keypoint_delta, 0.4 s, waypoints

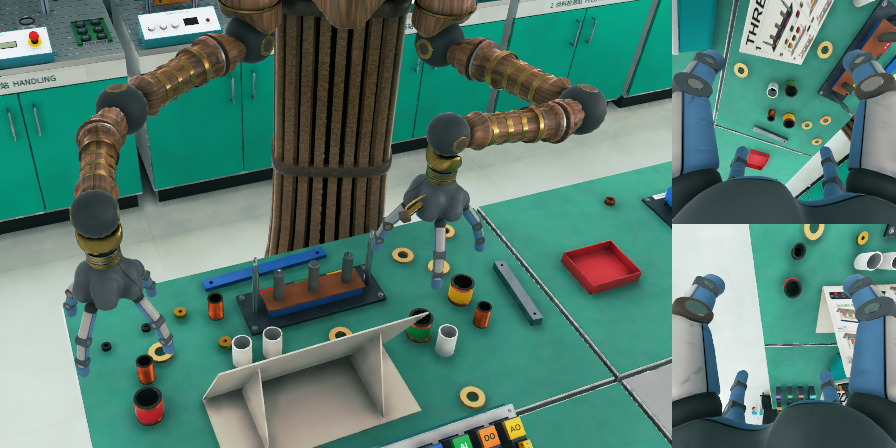R -349 1149 1002, 2 100 -1, 92 -2 -39, 195, tips 0 -110 179, 109 0 179, 0 110 179, -109 0 179. L 258 1105 1225, 0 100 0, -100 0 -6, 195, tips 0 110 179, 110 0 179, 0 -110 179, -110 0 179. Base. Camera 1478, 4 65 76, 100 -6 0

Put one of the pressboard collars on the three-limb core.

R495501501497498498499503503t500500500i500500500m500500500r500500500 L500500500
